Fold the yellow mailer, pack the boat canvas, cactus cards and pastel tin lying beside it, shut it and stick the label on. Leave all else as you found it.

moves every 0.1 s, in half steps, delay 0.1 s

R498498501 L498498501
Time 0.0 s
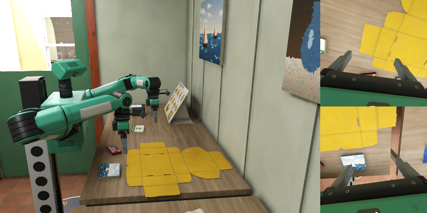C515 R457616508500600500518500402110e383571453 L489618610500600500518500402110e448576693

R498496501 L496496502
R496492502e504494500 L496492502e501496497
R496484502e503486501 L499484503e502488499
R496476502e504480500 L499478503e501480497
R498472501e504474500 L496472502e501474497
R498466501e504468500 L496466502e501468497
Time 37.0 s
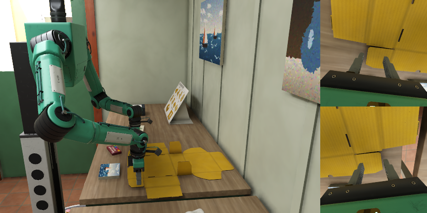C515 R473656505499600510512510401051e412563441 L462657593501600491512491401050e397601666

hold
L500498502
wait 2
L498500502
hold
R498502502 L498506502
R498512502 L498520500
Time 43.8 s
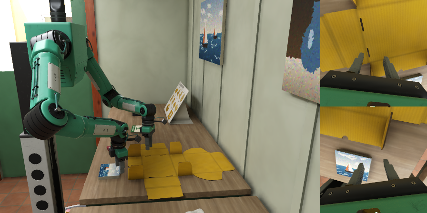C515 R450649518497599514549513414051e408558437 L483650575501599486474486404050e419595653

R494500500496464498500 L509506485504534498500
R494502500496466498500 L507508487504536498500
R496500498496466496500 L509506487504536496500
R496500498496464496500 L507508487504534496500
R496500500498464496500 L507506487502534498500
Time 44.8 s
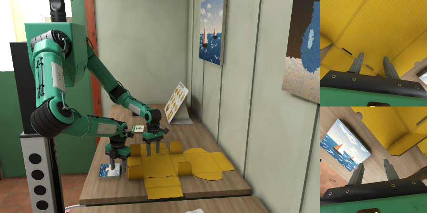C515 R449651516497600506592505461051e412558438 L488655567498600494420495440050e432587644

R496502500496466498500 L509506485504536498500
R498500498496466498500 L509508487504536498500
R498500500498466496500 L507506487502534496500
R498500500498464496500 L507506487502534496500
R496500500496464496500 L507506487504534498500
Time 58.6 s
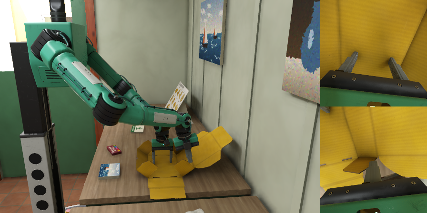C515 R533642522525597501597475505000e451560469 L500663557499600500400499494080e443575623

R436498497502500474500
R440508497502500476500
R448516498502500478500
R454522498502500480500
R468526500501500488500 L498514502
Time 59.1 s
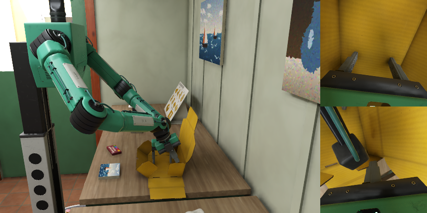C515 R518642521548588503588452505000e436561454 L500663557499600500400499494080e444575623

R482526501
R494520502
R500516500
hold
hold
R502516500 L496472502
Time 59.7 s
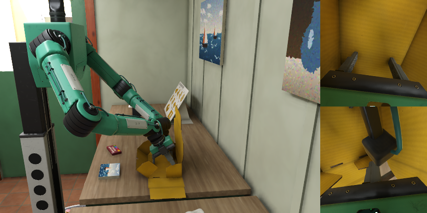C515 R514644520551586503586449505000e432563452 L500663557500600500400500494080e444575623

R500518500 L492430503500500496500e516496555
R500518500 L479410510499500488500
L458416523499500482500
L435436531502500474500
L425450534502500468500
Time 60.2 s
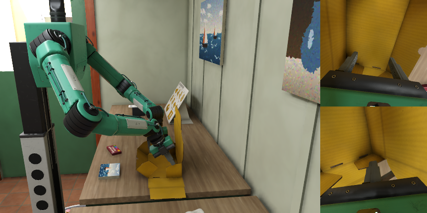C515 R515644520551586503586449505000e431563452 L494645560510600500401510494080e445576639

L421460538503500466500
L424466544502500468500
L453492565502500476500
L484516579501500488500
L520514558500500504500
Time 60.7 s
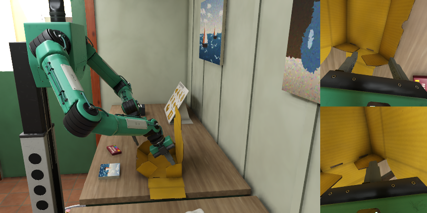C515 R515644520551586503586449505000e431563452 L477639573536593502407536495080e437581661

L540502525499500518500
L550496504498500526500
L550500502500500528500
L550508504498500526500
L550514506498500526500
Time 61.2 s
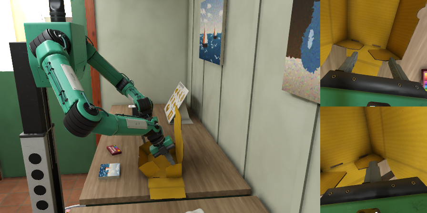C515 R515644520551586503586449505000e431563452 L488640579518598501402518495080e441577664

L548520506498500524500
L544524505498500522500
L532522502499500512500
L522518502
L512514503
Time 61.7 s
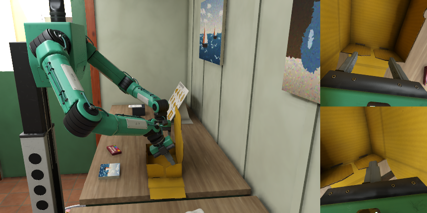C515 R515644520551586503586449505000e431563452 L499644579499600500400499494080e446574655

L504512502
hold
hold
R500488502500500502536
R496462502
R476464500499500510500
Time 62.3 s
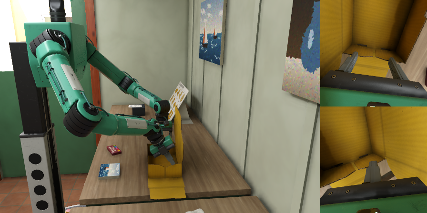C515 R514643520551586503586449505001e432563452 L501645579499600500400499494080e447573654

R450482498499500518500
R440496501498500522500
R442500499502506522500
R464500501515540515500
R488500503530578506500e483522507
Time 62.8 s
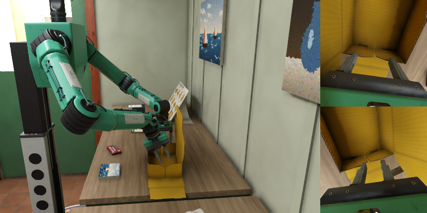C515 R503639520538593502593462503036e430559448 L501645579500600500400500494080e447574654

R498500504536596503500
R500498500536598503500
R498500500536598503500
R498500502536598501500
R498500502538600501500
